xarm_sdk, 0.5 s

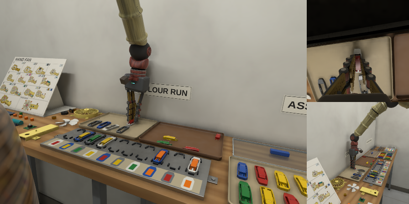R 710 96 34, 1 9 -100, -11 -99 -9, 13. Base. Camera 85 -257 267, 90 38 -22, 40 -92 4
arm.set_servo_cartesian([709.9, 95.9, 34.3, -175.1, 0.2, -6.3])
arm.set_gripper_position(87)
base.move(0.0, 0.0, 0.0)

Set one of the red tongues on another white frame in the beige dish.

arm.set_servo_cartesian([709.8, 96.1, 33.4, -175.2, 0.3, -6.3])
arm.set_gripper_position(183)
